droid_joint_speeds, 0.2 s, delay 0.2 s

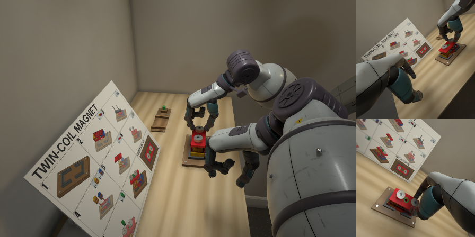R joints 33 30 -17 122 23 -90 23, 635 -217 93, 1 -3 -100, 99 11 1, 14, tips 21 34 153, 23 83 154, 8 54 82. L joints 81 47 -81 137 35 -87 77, 520 58 154, 1 0 -100, -98 18 -1, 29, tips 22 -24 154, 22 -92 155, 9 -54 92. Torso joints 525. Base. Camera 523 478 570, 22 -81 -54, -96 -27 0

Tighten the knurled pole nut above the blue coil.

[0.37, 0.19, -0.20, -0.55, 1.43, -0.03, -1.92, 0.89, 0.000, 0.000, 0.000, -0.005, 0.007, 0.003, 0.000, 0.000, 0.027, 0.00, 0.00, 0.00, 0.00, 0.00, 0.00, 0.00, 0.75, 0.000, 0.000, 0.000, 0.000, 0.000, 0.000, 0.000, 0.000, 0.000, 0.000, 0.000, 0.000, 0.00]
